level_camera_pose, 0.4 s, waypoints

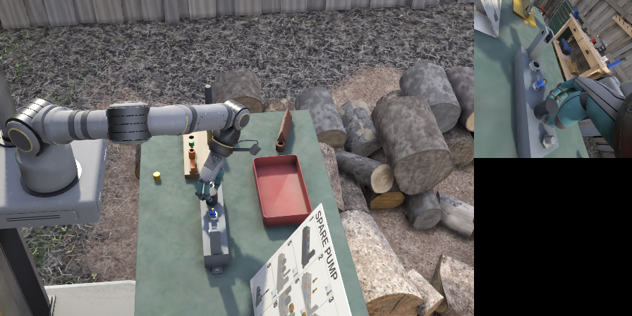R -77 1112 1052, -1 100 0, -65 0 -76, 23, tips 8 22 104, 21 56 105, 5 59 106. Base. Camera 1194, -1 68 73, 100 1 0
R481778513499600500435500424023t500500500i500500500m500500500 B500500500

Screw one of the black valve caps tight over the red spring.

R480778513499600500410500457008t510518495i498491497m500488496
